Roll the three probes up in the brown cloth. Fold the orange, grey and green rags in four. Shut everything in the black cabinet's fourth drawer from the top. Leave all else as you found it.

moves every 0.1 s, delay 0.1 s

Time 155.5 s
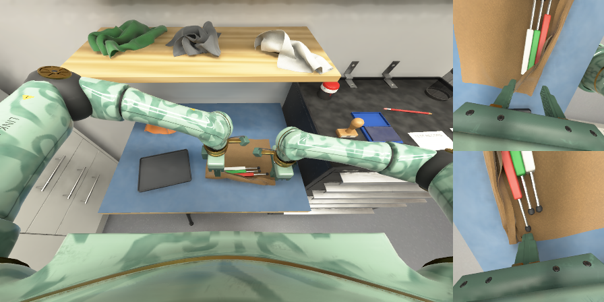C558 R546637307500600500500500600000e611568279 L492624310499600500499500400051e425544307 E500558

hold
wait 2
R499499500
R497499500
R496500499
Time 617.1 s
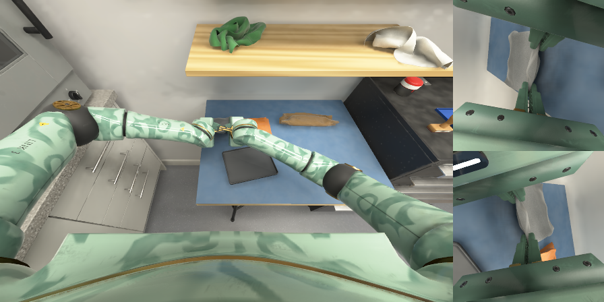C558 R505633358481575563501436577004e575590282 L483633358507576564500565424004e419558303 E500558

R500502493495500500500 L500502493494500500500
L500501497
hold
hold
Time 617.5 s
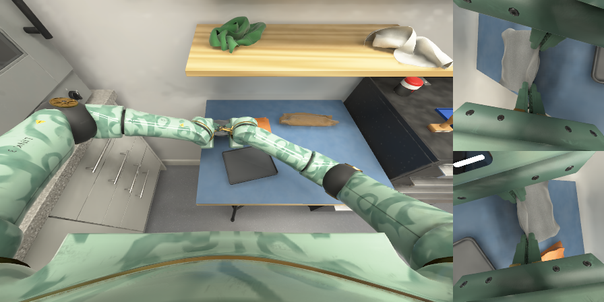C558 R505634355481580557501442582004e575590282 L483634355507581558500558418004e419556303 E500558

hold
R500499500499500499510 L500499499500500500510
R500499499499499499515 L500498499500500500514
R500497499 L499497499
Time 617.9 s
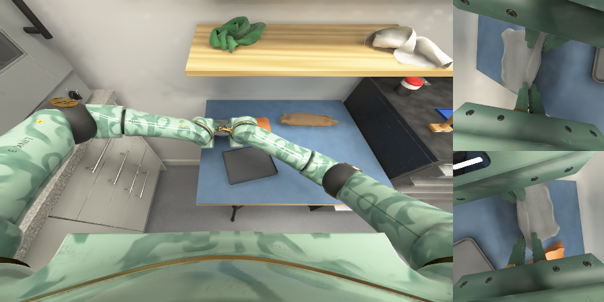C558 R505634355481581556500443582019e574590283 L483634355507581558500558418017e419556303 E500558

R501497499500500500506 L500496498500500501506
R501496499 L500495498
R500496499500500500504 L500496498500500500504
R500496499 L500497499
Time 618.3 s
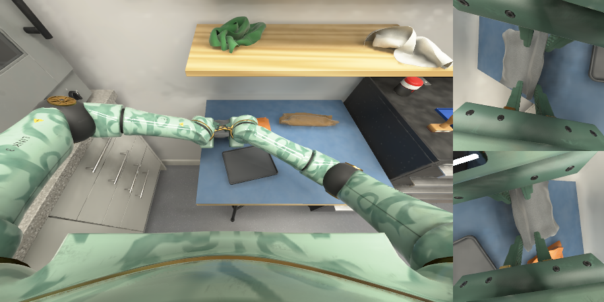C558 R505633355481581556500443582029e575590283 L483633355507581558500558418029e418556303 E500558

R500497499 L500497500
hold
hold
hold
R501496496 L499497496
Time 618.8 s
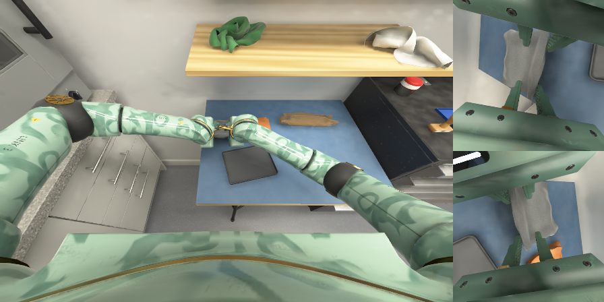C558 R505632355481581556500443582029e575590283 L483632355507581558500558418028e418555303 E500558

R502493492501500500504 L498493492501501500504
R503489487502500500500 L497489487
R502486484503501500506e510501495 L497487484502500500500
R502485484503501500500e509501496 L498485484502500500500
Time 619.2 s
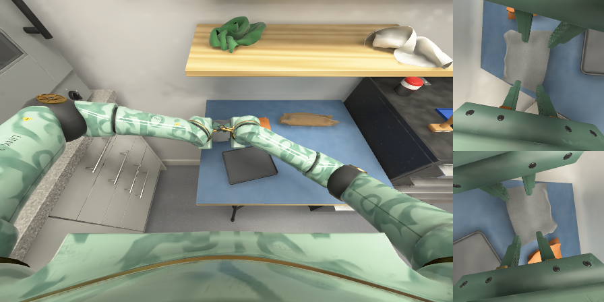C558 R506628351481580558500441581035e577590281 L482629351508581558499559419032e415554303 E500558

R501485485503500500500 L499484485503500500500
R501484485503500500500 L499484486503500500500e495493500
R500483486504500500500 L500483486504500500500e496493500
R500483486504500500500 L500483486504500500500e496494500
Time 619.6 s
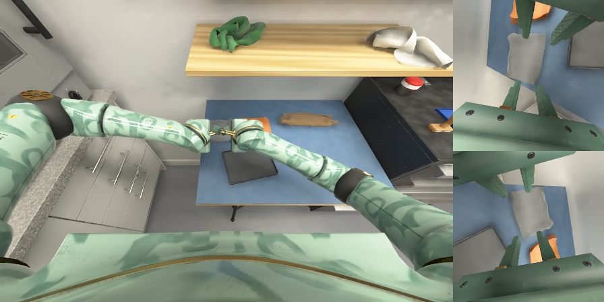C558 R507622344481577561500437578035e581591279 L482622344508578562499562422032e412552302 E500558

R500483486503500500500 L500483486504500500500
R500486489503500500500 L500486489503500500500
R500490492 L500489492502499500500
R500495496501500500500
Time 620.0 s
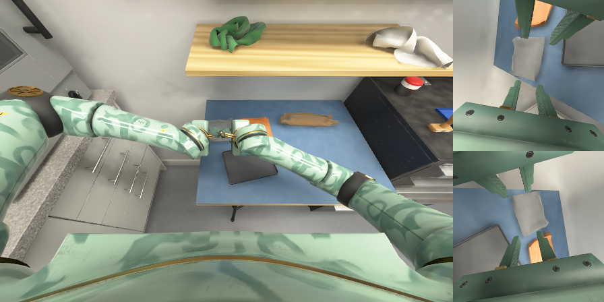C558 R507615339481573565500434575035e582592277 L482615339508575566500566425032e410549302 E500558

L500498498501500501500
hold
L500500500500500500500
R500499499
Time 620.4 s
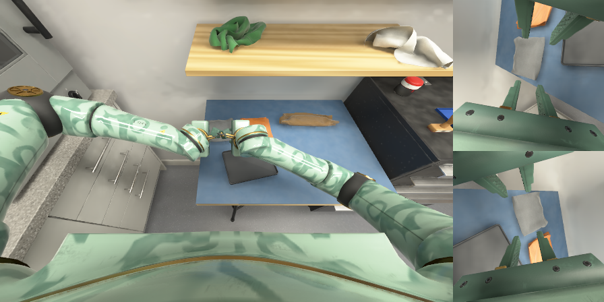C558 R507614339481573565500433575035e582592277 L482614339507574567499567426032e410549302 E500558

hold
R501499499500500499500 L500499499
R505496497501499496500 L500496496500498498500
R510492494502497494500 L500492494500495496500
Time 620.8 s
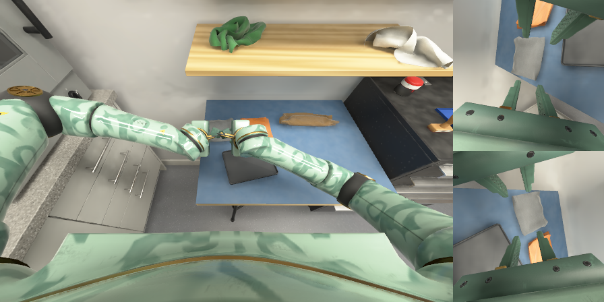C558 R507614338482573566499433574035e582592277 L482614338507574567500567426032e410549302 E500558

R516488490502496490500 L500487491500491494500
R521484488502495487500 L500484488501489493500
R523482487503494485500 L500482486501488492500
R523482487503493485500 L499482486501487492500
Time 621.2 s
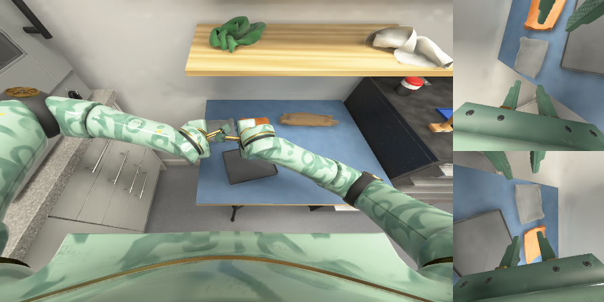C558 R514609334488574567484432572035e585591277 L481609334505573568516567427032e409549301 E500558

R523482487503494485500 L500482487501487492500
R523483488503494485500 L500483488501488492500
R518486490502495487500 L500486490500490494500
R513489493501497491500 L500490492500493496500
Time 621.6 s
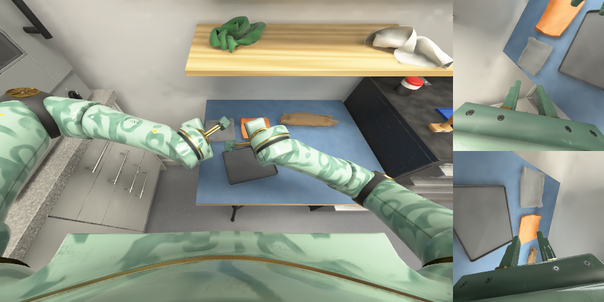C558 R524601329497572569463435566035e590589277 L481601329502572569537564433032e410550302 E500558

R507494496501499495500 L500495496500496498500
hold
R500499500 L500499500
hold
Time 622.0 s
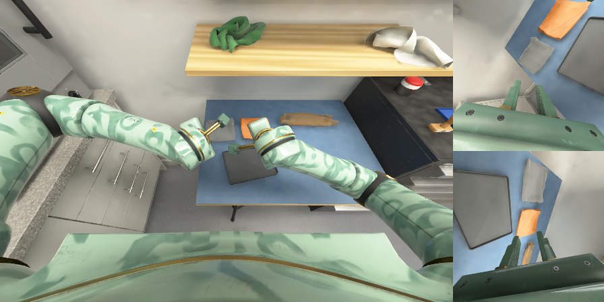C558 R526599327501572570458437565035e591589276 L481599327500572569542563434032e411550302 E500558

hold
R500497499e500497498 L500497499e499498499
R500491499e499494496 L500491499e499496496
R500485499e498489494 L500485499501500500500e498494494
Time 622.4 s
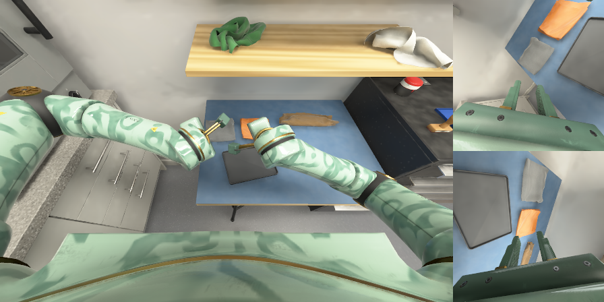C558 R526599327501572570458437565035e590590277 L481599328500572569542563434032e411550302 E500558

R500480499e497485493 L500481499e498490492
R500476499e497481493 L500476500e497486492
R500473499e495480495 L500472500e498483492
R500473500e496480495 L500473499e498483493
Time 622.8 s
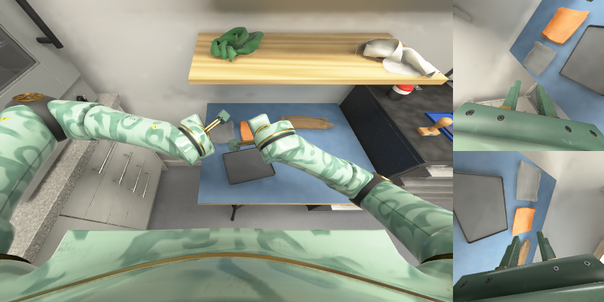C558 R526598330501572570458437565035e589592277 L481598330500572570542563435032e410554302 E500558

R500477500e498479495 L500477499e499483493
R500477500e499479496 L500478500e499483494
R500478500e500479496 L500479500e499483494
R499479499e500479496 L500479500e499483494
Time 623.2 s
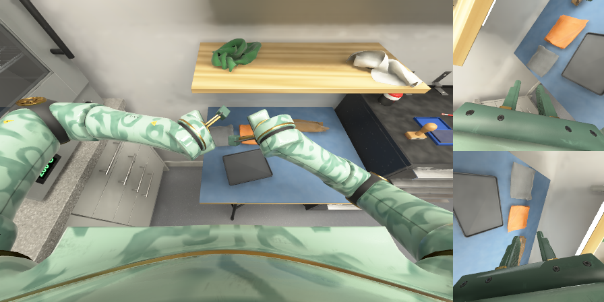C558 R526597333501572570458437565035e588592277 L481598333500572570542563435032e410556302 E500558

R500479499e500478496 L500478500e499483494
R500478499e500479496 L500478499e499483495
R500478500e499479497 L500478499e499483495
R500479500e499480497 L500479500e499484495
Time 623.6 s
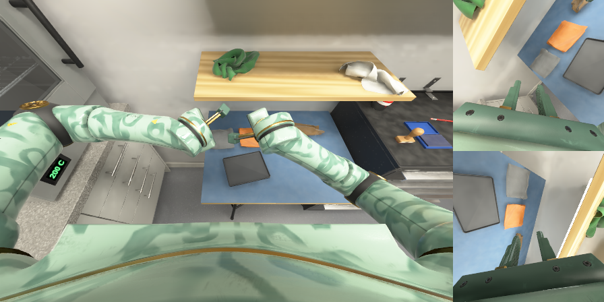C558 R526598334501572570458437565035e587592278 L481598335500572570542563435032e410558301 E500558

R500478500e499480497 L500478500e499484495
R500479500e499480496 L500480499e499485495
R500479500e499479496 L500479500e499484495
R500479499e499479496 L500479500e499485495
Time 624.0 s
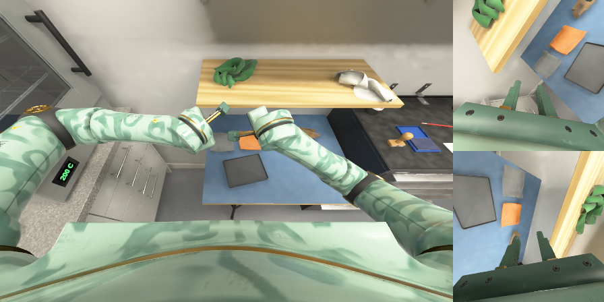C558 R526598336501572570458437565035e587593278 L481598336500572570542563435032e409560301 E500558

R500478499e499479496 L500478500e500485495
R500479500e498480496 L500478500e500487494
R500481500e499481495 L500481499e500489493
R500486500e500484495 L500487499e500493493
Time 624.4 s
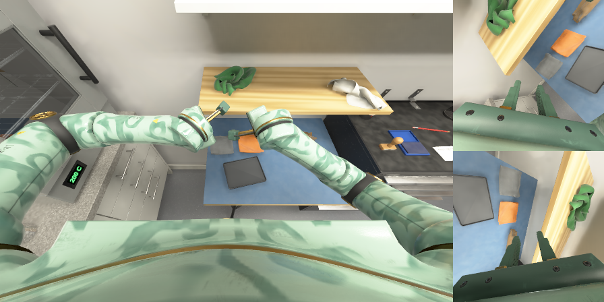C558 R526599337501572570458437565035e586594277 L481599337500572570542563435032e409563300 E500558

R500492499e499492496 L500493500e500501494
Re498500497 Le500505496
R500499500
hold
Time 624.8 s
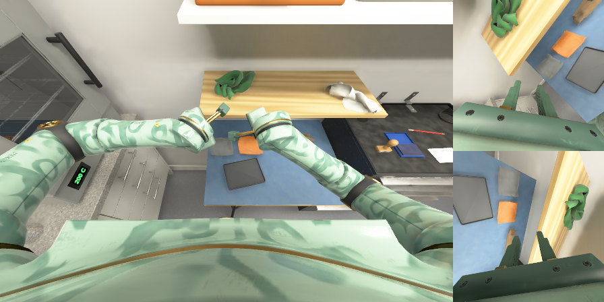C558 R526600338501572570458437565035e586594276 L481600338500572570542563435032e410567297 E500558

hold
hold
R502495500501497498500 L501495501499498497500
R504491501501495495500 L501491503498497494500
R506486503502492491500 L503487505498495491500
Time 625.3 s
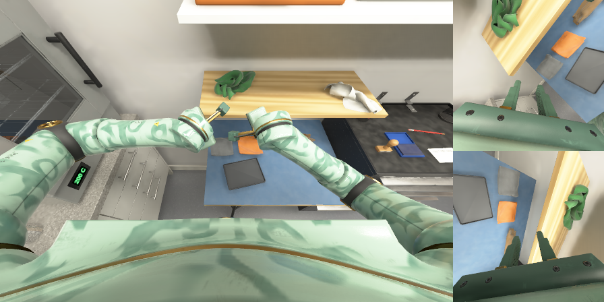C558 R527599338500571570456437564035e586593276 L482599338501572569543562435032e410567298 E500558

R507483505502489489500 L504485507498494488500
R508482508503488488500 L504484508497493487500
R508483510503489487500 L504485508497492487500
R508485512503489487500 L506486509497493487500
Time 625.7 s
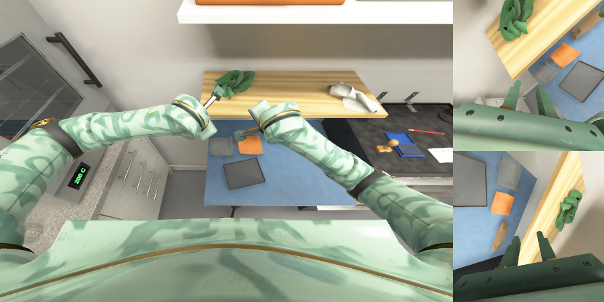C558 R529593340501569572438443555035e590588280 L483594341506574567558552437032e409565298 E500558

R507487513503488488500 L506488509497493486500
R507490514503488488500 L506491509498493486500
R506493516503488487500 L506494509498493487500
R506496518502489487500 L507496510497493488500
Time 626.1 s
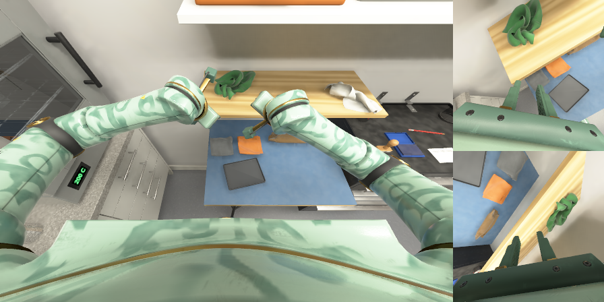C558 R532588345501566575421455540035e595581284 L485589345514575565573536442032e408565298 E500558

R505498520502489488500 L507498510497494490500
R505498525503489488500 L507500511497495491500
R504499529503489487500 L508500511497495491500
R504499535503490487500 L508500511496495491500
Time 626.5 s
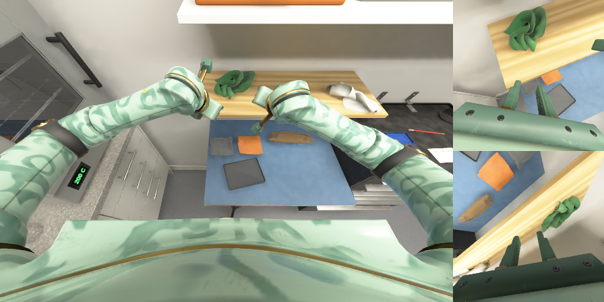C558 R535587355500563577408470525035e598575288 L488588349520575563583521448032e410566298 E500558

R504499540502490487500 L509499511496496492500
R504499544502489487500 L509500512497496492500
R503499544503490488500 L509500511497495492500
R502499537502492490500 L508500509497496493500
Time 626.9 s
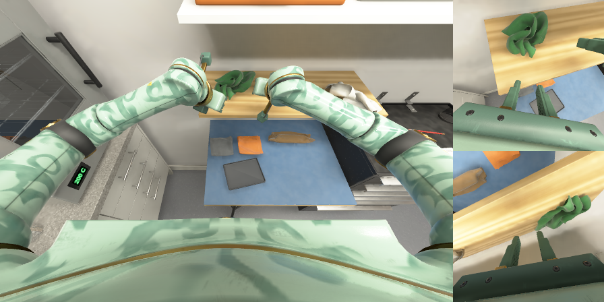C558 R537587372501561579401489510035e597568293 L492588355525576560588508454032e413567299 E500558

R501499528502494493500 L506499507498497495500
R500499515501496497500 L503499503500499497500
R500499504501498499500
hold
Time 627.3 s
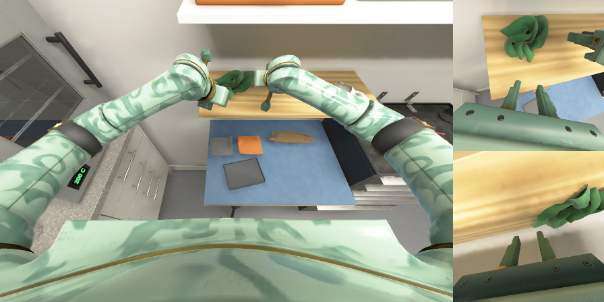C558 R538587384500559580400500501035e594564296 L495589358528576559591500457032e415568299 E500558

L500500499500500500500
L500500500
R499500500
R500500500 L501500500501498500500
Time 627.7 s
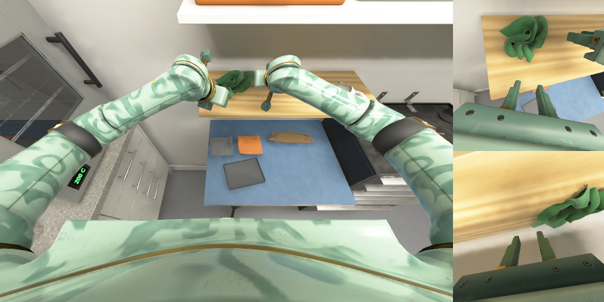C558 R538586384500559581400500500035e595564296 L495589358528575559590499457032e415568299 E500558

R501500499500499500500 L502501501502496500500
R503500499500498500500 L505504503503493499500
R505500500500496500500 L507506505504490499500
R506501501500496500500 L509507506506488499500
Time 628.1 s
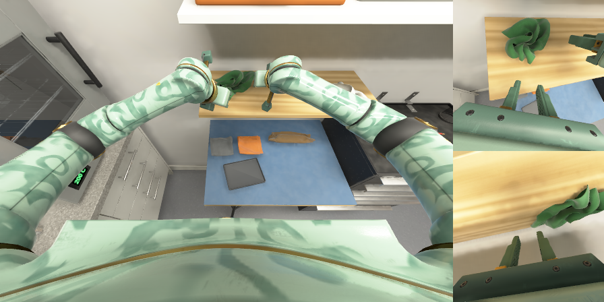C558 R538587384499559581400500499035e596563296 L496589359525574563593500463032e417569299 E500558

R506501501500496500500 L509507507506487499500
R505501500500496501500 L509507508506487498497
R505500501500495501500 L509507508506487498500
R505501502500495500500 L509507508506487499500
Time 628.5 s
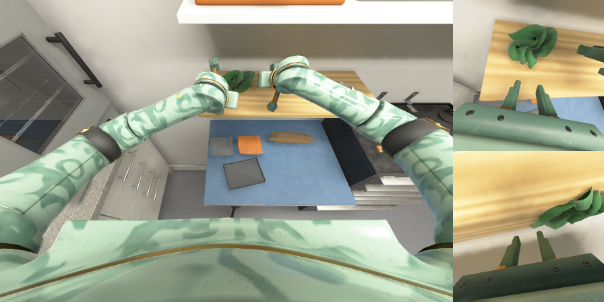C558 R540587384494559581400500493035e599563294 L499593362514568572598500480032e426573299 E500558

R505501503500495500500 L510508509505487500500
R504501504500495500500 L510508510505487500500
R504501505500495500500 L510508510505487500500
R503501505500496500500 L509507509505488500500
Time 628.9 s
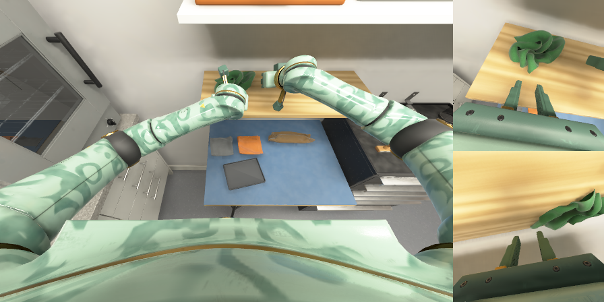C558 R542588386488559580401500485035e602561293 L504596366500562578600500500029e437576299 E500558

R503500504500497500500 L507505507504491500500
R501500503500498500500 L504502505503495500500
R500499501 L501500502501498500500e504497502
Le501497502
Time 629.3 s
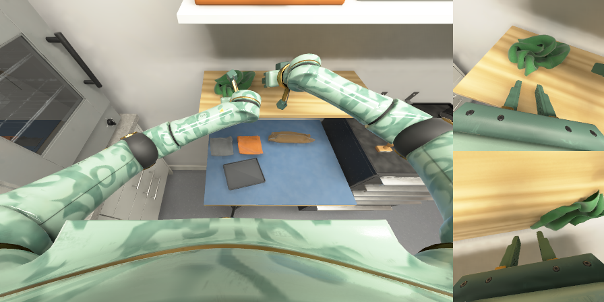C558 R544589388484559579402500480035e602560293 L507599370489558581599500513029e446577298 E500558

hold
L500500499
hold
L499501501499500500500
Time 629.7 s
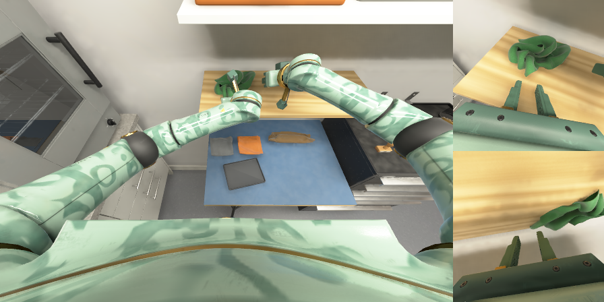C558 R544588388484559579402500480035e603560293 L507599370489558581599500514029e446576298 E500558

L498502504497501500500
L497503505496502500500
L496504506495502500497
L496504506495501499500
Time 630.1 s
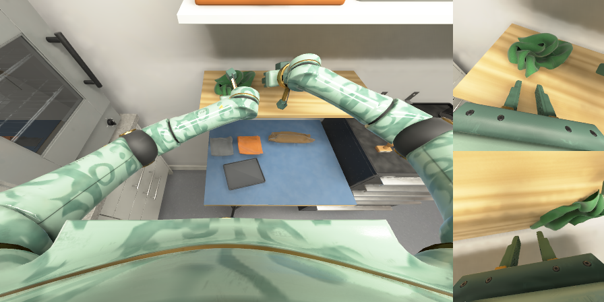C558 R544588388484559579402500480035e603560293 L506600371490561578599500512029e446576299 E500558

L497503507495501499500
L498503507495501499500
L498502507495501500500
L498502507496501500500
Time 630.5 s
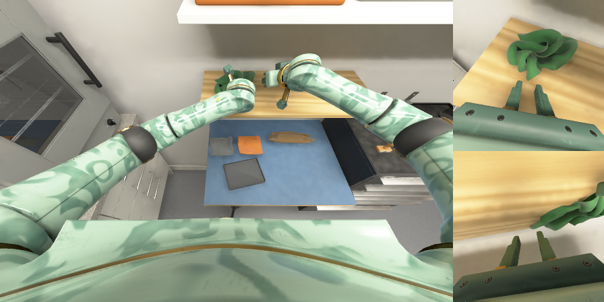C558 R544588388484559579402500480035e603560293 L505602375492567574599500511026e446574300 E500558

L499502507497500499497
L499501508497500499500
L499500508
L499500508
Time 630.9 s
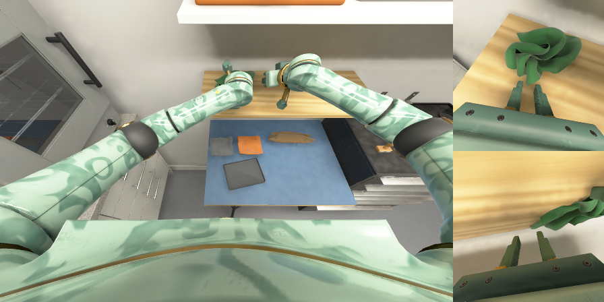C558 R544588388484559579402500480035e603560293 L504602378493571570599500510023e447571301 E500558

L499500507
L499500506
hold
L500499501
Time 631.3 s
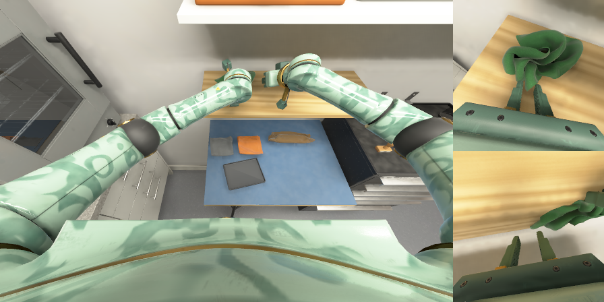C558 R544588388484559579402500480035e603560293 L504603381493571570599500510023e448570302 E500558

hold
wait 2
L500499499501500500500
L500499500503500500500
L500499501504500501500
